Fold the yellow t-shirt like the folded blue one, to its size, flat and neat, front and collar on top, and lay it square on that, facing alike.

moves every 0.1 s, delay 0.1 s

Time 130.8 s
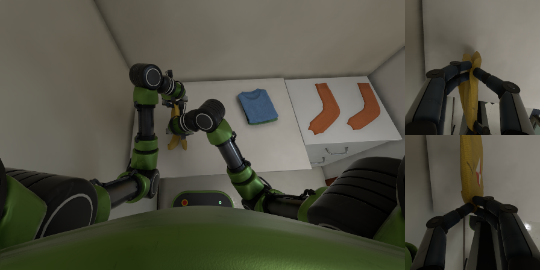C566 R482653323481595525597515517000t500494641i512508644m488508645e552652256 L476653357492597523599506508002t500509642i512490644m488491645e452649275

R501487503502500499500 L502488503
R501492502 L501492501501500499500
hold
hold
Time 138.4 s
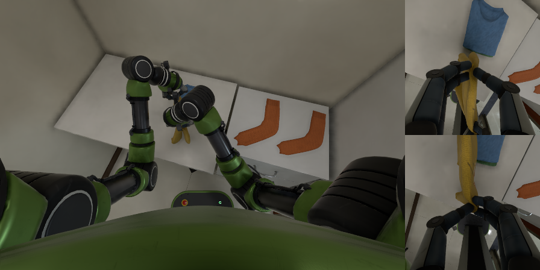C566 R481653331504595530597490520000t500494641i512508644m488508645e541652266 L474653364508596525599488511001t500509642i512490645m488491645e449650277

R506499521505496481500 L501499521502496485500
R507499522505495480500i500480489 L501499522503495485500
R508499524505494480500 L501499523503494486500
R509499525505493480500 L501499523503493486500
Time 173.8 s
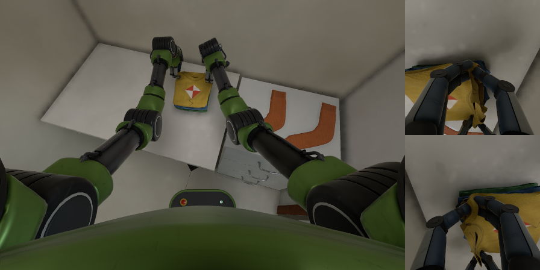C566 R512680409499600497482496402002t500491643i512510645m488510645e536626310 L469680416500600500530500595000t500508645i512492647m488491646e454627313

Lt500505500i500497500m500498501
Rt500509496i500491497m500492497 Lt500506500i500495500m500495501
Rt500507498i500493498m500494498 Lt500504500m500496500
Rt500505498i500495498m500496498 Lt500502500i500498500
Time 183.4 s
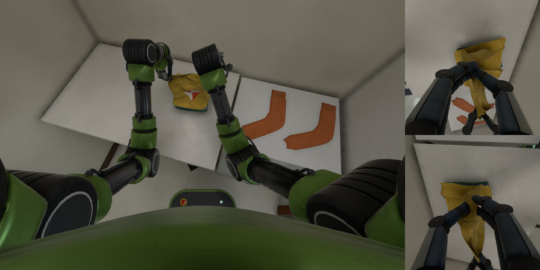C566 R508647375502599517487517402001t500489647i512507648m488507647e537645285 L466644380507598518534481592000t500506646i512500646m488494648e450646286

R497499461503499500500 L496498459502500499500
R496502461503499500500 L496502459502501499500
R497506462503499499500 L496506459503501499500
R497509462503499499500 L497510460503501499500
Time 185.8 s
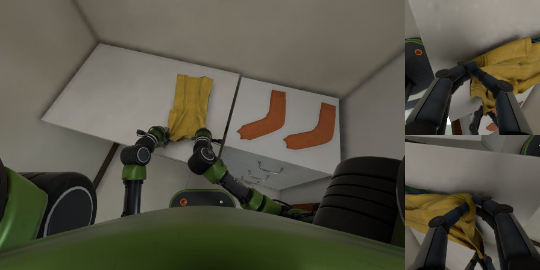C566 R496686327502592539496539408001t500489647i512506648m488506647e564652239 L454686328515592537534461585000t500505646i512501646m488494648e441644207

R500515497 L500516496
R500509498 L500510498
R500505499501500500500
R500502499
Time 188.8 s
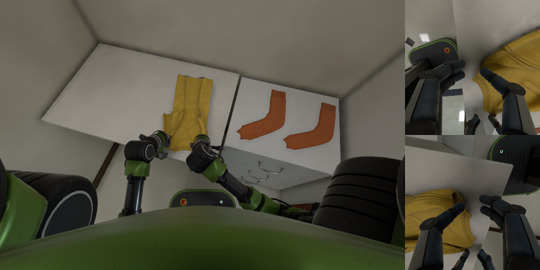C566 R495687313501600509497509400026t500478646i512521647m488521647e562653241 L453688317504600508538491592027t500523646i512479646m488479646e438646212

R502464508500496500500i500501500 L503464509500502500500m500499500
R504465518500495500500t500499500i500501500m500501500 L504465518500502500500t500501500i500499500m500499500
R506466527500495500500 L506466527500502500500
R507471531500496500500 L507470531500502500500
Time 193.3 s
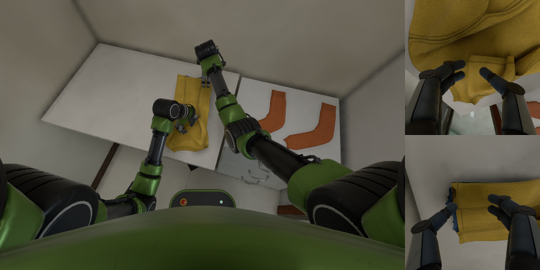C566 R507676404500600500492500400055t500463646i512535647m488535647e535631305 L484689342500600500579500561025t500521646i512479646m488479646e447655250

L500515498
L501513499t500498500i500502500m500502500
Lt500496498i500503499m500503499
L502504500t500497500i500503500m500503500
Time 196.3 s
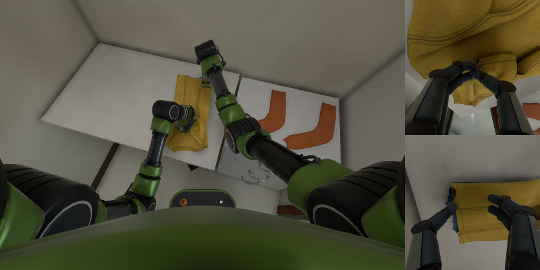C566 R507676404500600500492500400055t500463646i512535647m488535647e535631305 L483689341500600500579500561000t500504642i512494645m488494645e447655250

hold
R502505496500501500500 L500499499
R504511492 L499499498500499500500
R503516491500502500500 L497498497500498500500
R501517493 L495498496500496500500
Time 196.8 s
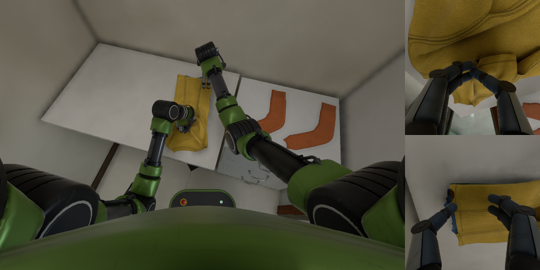C566 R508678402500600500491500400055t500463646i512535647m488535647e535632304 L483689341500600500579500562000t500504642i512494645m488494645e447655250

R497516496501502500500 L494498495500496500500
R495514498 L494499495500495500500
R494511499 L494499495500495500500
R494507500500501500500 L494499495500494500500
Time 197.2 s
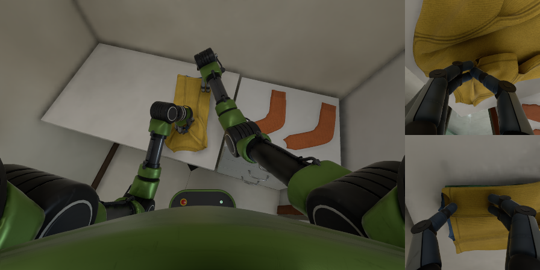C566 R506683402500600500489500401055t500463646i512535647m488536647e535633303 L481689340500600500576500565000t500504642i512494645m488494645e447655248

R494504500 L493500495500494500500
R494502500500499500500 L493501495500494500500
R493503500500498500500t500498500i500501500 L493501495500495500500
R492503500500497501500 L493502495501495500500
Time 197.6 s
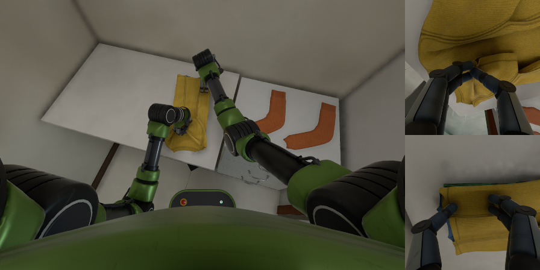C566 R498682404501600500490500400055t500464646i512536647m488536647e528630306 L472687341500600500571500571000t500504642i512494645m488494645e440654247

R492503499500497501500m500501500 L493503495500495500500
R491503499500496500500 L493504495500495500500
R491504499500496500500 L494504496500495500500
R491504499500496500500 L494504497500495501500
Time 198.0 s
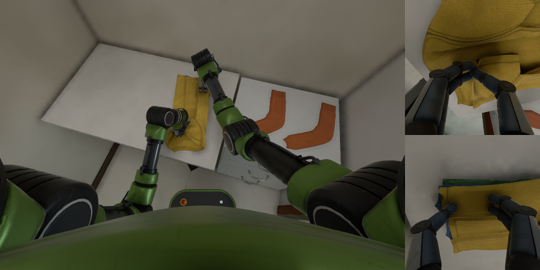C566 R496682405500600500494500400056t500463646i512536646m488536646e527629307 L470688339501600500567500575000t500504642i512494645m488494645e439653245

R492504499 L495503497500496501500
R493504499500497501500 L497502498500497500500
L498501498
hold
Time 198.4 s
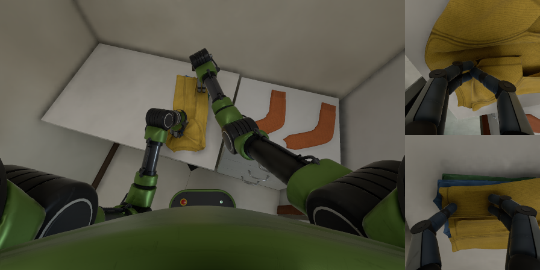C566 R494682405500600500498500400056t500463645i512536646m488536646e526629308 L469689339500600500564500577000t500504642i512494645m488494645e439653244

R498504498501500500500i500501501
hold
Rt500498500 L500500500
Rm500502501
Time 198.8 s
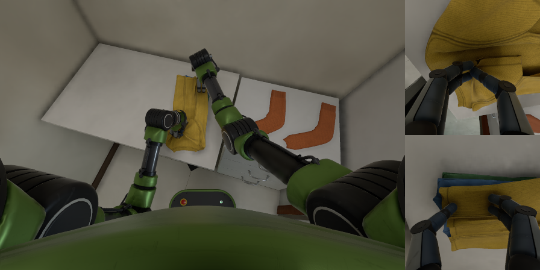C566 R494682405500600500498500400056t500463645i512536647m488536646e526629308 L469689339500600500564500577000t500504642i512494645m488494645e439653243

hold
hold
Ri500502500
Rt500499500
hold
hold
Ri500502501
hold
hold
Rm500503501
hold
hold
hold
Rt500499501
hold
hold
Rm500503500
hold
hold
Rt500498500
hold
Rm500502501
hold
hold
Rt500498500
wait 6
Rm500503501
hold
Rt500498499
hold
hold
Rt500499500i500501501
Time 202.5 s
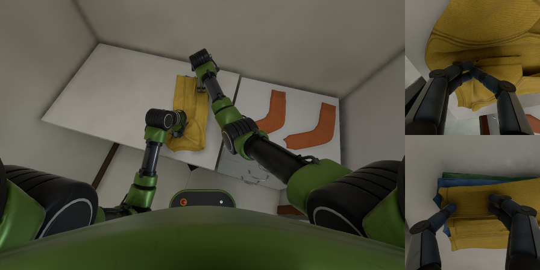C566 R494682405500600500498500400057t500462645i512536647m488536647e526629308 L469689339500600500564500577000t500504642i512494645m488494645e439653243

hold
Rt500500501
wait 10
Ri500501500
hold
hold
Rt500500501
hold
hold
hold
hold
Rt500500499
Rm500502500
hold
hold
hold
hold
hold
hold
Rm500502501
hold
Rt500500501i500501501
hold
hold
hold
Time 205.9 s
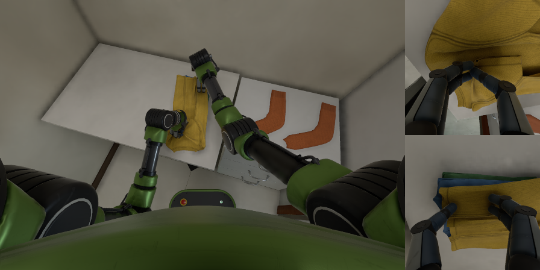C566 R494682405500600500498500400056t500463645i512536647m488536647e526629308 L469689339500600500564500577000t500504642i512494645m488494645e439653243

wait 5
Rt500500499
hold
hold
hold
hold
R501504498500501500500 L499500499500499500500
R504504498500502500500 L498501500
R507503497500504500500 L496502500500498500500
R510503497500505500500t500500501 L495503500
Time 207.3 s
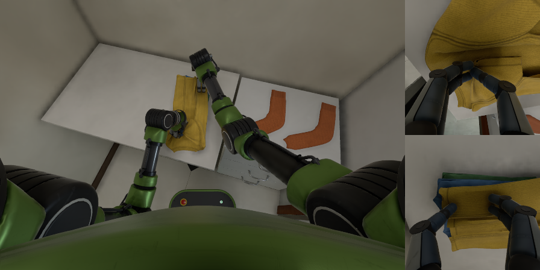C566 R494682405500600500496500400056t500463645i512536647m488536647e526629308 L468689339500600500563500578000t500504642i512494645m488494645e439653243

R512502497501505500500 L495503500500498500500
R514502496501505500500i500501500 L496503499500498500500
R513502496500504500500 L496503499500498500500
R511501497500504500500t500502500i500498500m500498500 L496503499500498501500
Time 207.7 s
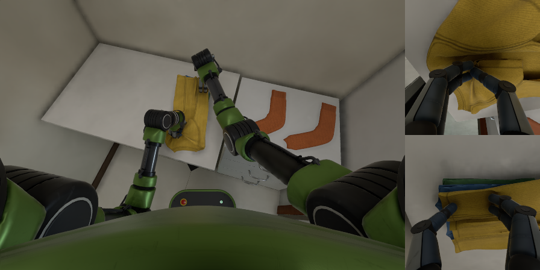C566 R498682404500600500491500400056t500463646i512536647m488537647e528630306 L467690339501600500561500579000t500504642i512494645m488494645e439653242

R508496498500507500500t500507498i500495499m500495499 L496502500500498501500
R505491499500510499500t500514497i500489498m500489498 L497502500
R502485500500514499500t500519495i500485497m500485497 L498501500
R499480501501516500500t500516496i500486497m500486497 L499500499501499500500
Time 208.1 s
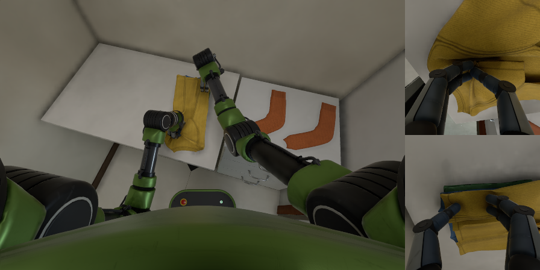C566 R500680404500600500481500402034t500476643i512526645m488527645e528630306 L466691339500600500560500580000t500504642i512494645m488494645e439653242

R498479501500516500500t500512497i500489498m500489498
R499481501500515500500t500489504i500506502m500505502
R500486500i500509503
R500492500500506500500
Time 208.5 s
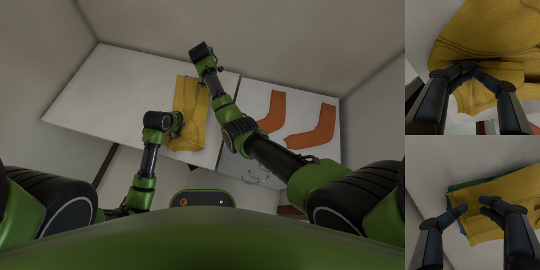C566 R499674405500600500466500406031t500476644i512524645m488524645e526628308 L465691339500600501559500581000t500504642i512494645m488494645e439653241

Rm500504501
hold
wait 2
Lt500491496m500508497
L500499498t500498499i500502499m500502499
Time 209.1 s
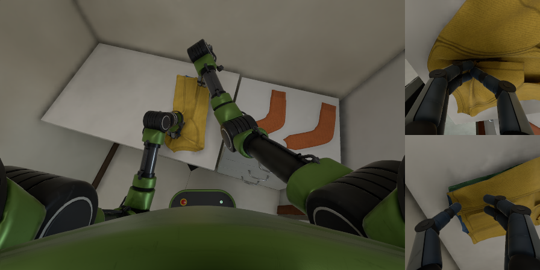C566 R505675402500600500463500407040t500471645i512527646m488528646e532629306 L472693337500600501560500580000t500504642i512494645m488494645e445655239

Lt500507502i500495501m500495501
L499499498t500510503i500493501m500493501
L499500498t500514503i500489501m500489501
L499500497t500508502i500494501m500494501
L497499495t500506501i500494501m500494501
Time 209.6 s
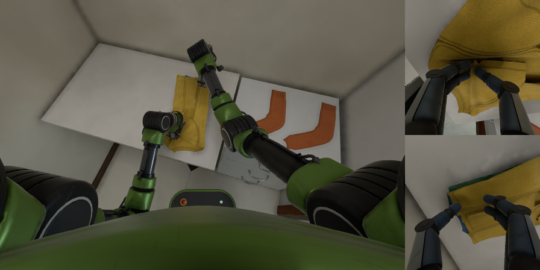C566 R505675403500600500463500407040t500471645i512527646m488528646e532629306 L471693336500600501560500580013t500516645i512485646m488485646e445655239

L495498492t500504500i500496500m500496500
L494497490i500496500m500496500
L494496489
L495492491500502500500
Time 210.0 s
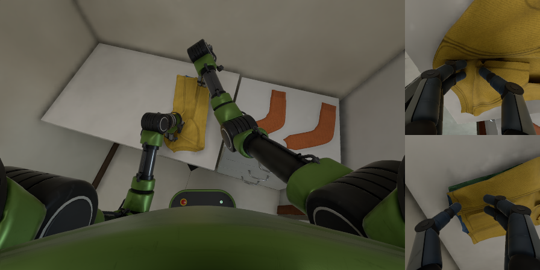C566 R505676402500600500463500407040t500471645i512527646m488528646e532629306 L470693334500600501560500580023t500521646i512481646m488481647e444655236

L497487494500505500500t500501500
L498479496500510500500
L498474499500513500500
L494473504500516500500
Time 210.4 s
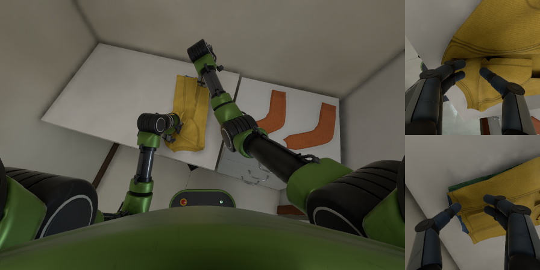C566 R499674405500600500464500407040t500471645i512527646m488528646e526627309 L462687335500600501563499578025t500521646i512480647m488480647e439653238

L489475510500518501500i500499500m500499500
L481479518500519501500
L475482525500519500500t500501500
L472486530500519500500
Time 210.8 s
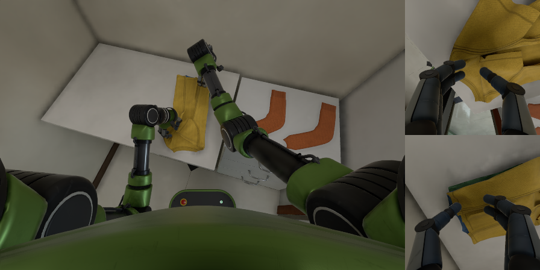C566 R499673405500600500464500407040t500471645i512527646m488528646e526627309 L458679338500600501578500563026t500522646i512479647m488479647e440654248

L472490532500519500500
L473495532500519500500
L476500531500519500500i500499500m500499500
L479506529500518500500
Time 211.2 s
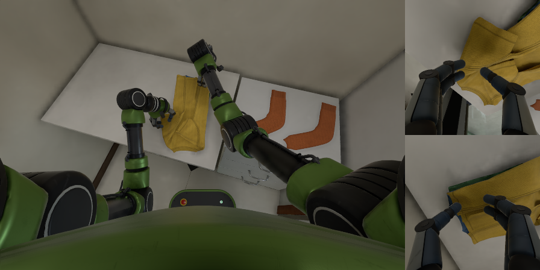C566 R505676402500600500463500407040t500471645i512527646m488528646e532629306 L457678345500600501588499547027t500523646i512479647m488479647e446655256

L482510528500517501500
L486511524500514501500
L490509518500511500500
L494506511500507500500
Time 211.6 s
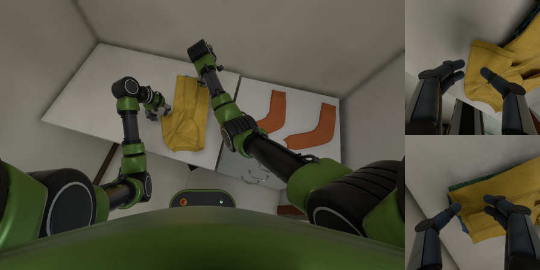C566 R505676402500600500463500407040t500471645i512527646m488528646e532629306 L450681354500600500596500529027t500523646i512478647m488478647e443653268

hold
hold
hold
hold
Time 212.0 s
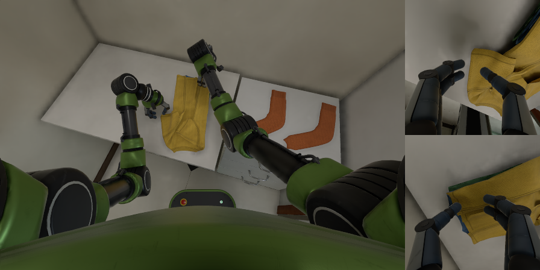C566 R505675402500600500463500407040t500471645i512527646m488528646e532629306 L449683357500600500597500523027t500523646i512478647m488478647e443652271

R503499500500499500500 L500503500
R505498501500498500500i500501500 L500506500
R509497502500497500500 L501511501500501500500
R512497502500495500500t500499500m500501500 L501515501
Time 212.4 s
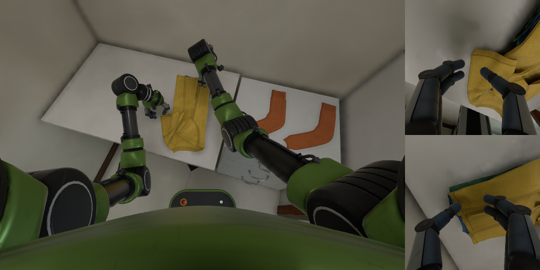C566 R507675403500600500465500406040t500471645i512528646m488528646e532629306 L449684358500600500597500523027t500523646i512478647m488478647e443652271

R515496503500493500500 L501517502
R517496504500492500500i500501500 L501518502501502500500
R518495504500492500500 L501518502
R519495505500492500500t500499500i500501500m500501500 L501518501
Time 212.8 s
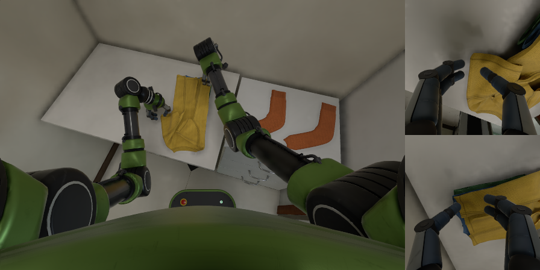C566 R511674404500600500471500404041t500470645i512528646m488529646e534630306 L449689358500600500598500521028t500523646i512478647m488478647e443652271

R519495505500492500500 L500516501500501501500
R519495505500492500500i500501500 L500513501t500499500m500501500
R519495505501492500500 L501508501500501500500t500495499i500504499m500504499
R519494505501491500500t500499500i500501500m500501500 L503504501t500496500i500504500m500504500
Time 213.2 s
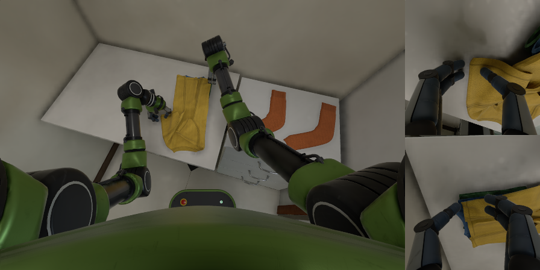C566 R516673406500600500480500402043t500470645i512529646m488529646e537631307 L449695359500600500598500520027t500522646i512478647m488479647e443652270

R520495505501491500500 L504501500t500497499i500503499m500503499
R519495505500491500500i500501500 L504500500t500493497i500506498m500506498
R519495505500492500500 L504500500t500499500i500501500m500501500
R519495505500492500500 Lt500497500i500502500m500502500
